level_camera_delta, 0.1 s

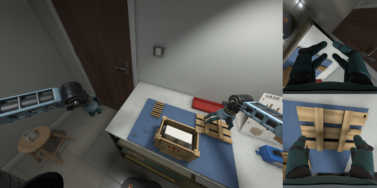R 491 605 317, 2 100 -1, 95 -2 -33, 112, tips 18 -66 131, 19 66 131, -19 66 131, -19 -66 131. L -254 471 340, -2 93 38, -37 -36 86, 12, tips 18 14 131, 19 -14 131, -19 -14 132, -19 14 131. Base. Camera 712, 0 72 69, 100 0 0

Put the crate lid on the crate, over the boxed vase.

R510527505501510502500t500500500i500500500m500500500r500500500 L500500500500500500499t500499500i500500500m500500500r500500500 B500500500
